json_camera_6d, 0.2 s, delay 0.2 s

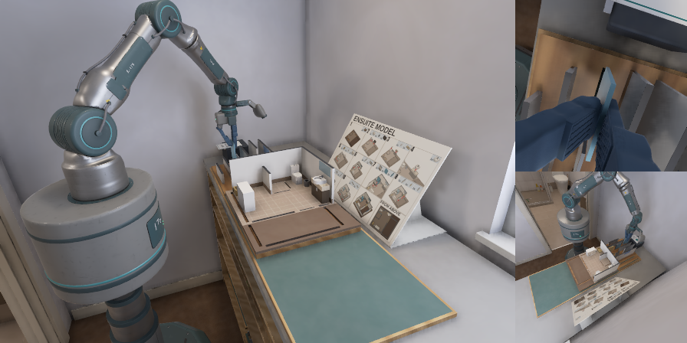R -107 -117 1364, 8 91 41, 95 -19 25, 3. Base. Camera 562, -7 -91 -41
{"arm": {"position": [-0.107, -0.117, 1.364], "rotation": [-0.303, -0.367, 0.880, 0.950, -0.191, 0.247], "gripper": 0.003}, "base": [0.000, 0.000, 0.000]}

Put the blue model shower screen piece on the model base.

{"arm": {"position": [-0.085, -0.178, 1.298], "rotation": [-0.302, -0.366, 0.880, 0.950, -0.190, 0.248], "gripper": 0.000}, "base": [0.000, 0.000, 0.000]}
